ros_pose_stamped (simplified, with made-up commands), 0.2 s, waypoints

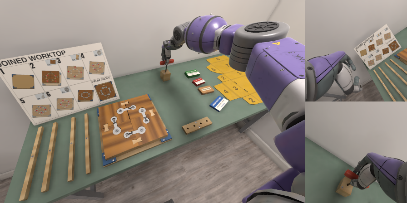R 708 -342 132, 3 1 -100, 100 -2 3, 16, tips 16 30 125, 21 60 126, 3 61 126, -12 61 120. L 397 401 408, 0 0 -100, -100 0 0, 12, tips 18 -28 106, 18 -66 108, 6 -43 74, -10 -40 65. Base. Head -22 49. Camera 140 -29 504, 61 -24 -76, -37 -93 0
right_pose: {position: {x: 0.7084, y: -0.3420, z: 0.1324}, orientation: {x: 0.714, y: 0.700, z: 0.014, w: 0.010}}
right_gripper: {position: 0.0160}
right_thumb: {thumb_x: 0.0157, thumb_y: 0.0297, thumb_z: 0.1246}
right_index: {index_x: 0.0213, index_y: 0.0603, index_z: 0.1262}
right_middle: {middle_x: 0.0032, middle_y: 0.0611, middle_z: 0.1257}
right_ring: {ring_x: -0.0120, ring_y: 0.0611, ring_z: 0.1201}
left_pose: {position: {x: 0.3967, y: 0.4010, z: 0.4080}, orientation: {x: -0.708, y: 0.706, z: 0.000, w: 0.001}}
left_gripper: {position: 0.0119}
left_thumb: {thumb_x: 0.0177, thumb_y: -0.0279, thumb_z: 0.1059}
left_index: {index_x: 0.0180, index_y: -0.0662, index_z: 0.1082}
left_middle: {middle_x: 0.0060, middle_y: -0.0434, middle_z: 0.0741}
left_ring: {ring_x: -0.0097, ring_y: -0.0401, ring_z: 0.0655}
base: {forward: 0.0000, left: 0.0000, turn_left: 0.000}
head: {pan: -0.383, tilt: 0.857}

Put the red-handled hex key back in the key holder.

right_pose: {position: {x: 0.7085, y: -0.3419, z: 0.1327}, orientation: {x: 0.714, y: 0.700, z: 0.014, w: 0.010}}
right_gripper: {position: 0.0181}
right_thumb: {thumb_x: 0.0157, thumb_y: 0.0287, thumb_z: 0.1246}
right_index: {index_x: 0.0211, index_y: 0.0621, index_z: 0.1261}
right_middle: {middle_x: 0.0032, middle_y: 0.0631, middle_z: 0.1257}
right_ring: {ring_x: -0.0120, ring_y: 0.0626, ring_z: 0.1200}
left_pose: {position: {x: 0.3967, y: 0.4008, z: 0.4081}, orientation: {x: -0.708, y: 0.706, z: 0.000, w: 0.001}}
left_gripper: {position: 0.0124}
left_thumb: {thumb_x: 0.0176, thumb_y: -0.0275, thumb_z: 0.1067}
left_index: {index_x: 0.0185, index_y: -0.0653, index_z: 0.1083}
left_middle: {middle_x: 0.0061, middle_y: -0.0435, middle_z: 0.0735}
left_ring: {ring_x: -0.0097, ring_y: -0.0402, ring_z: 0.0647}
head: {pan: -0.381, tilt: 0.857}
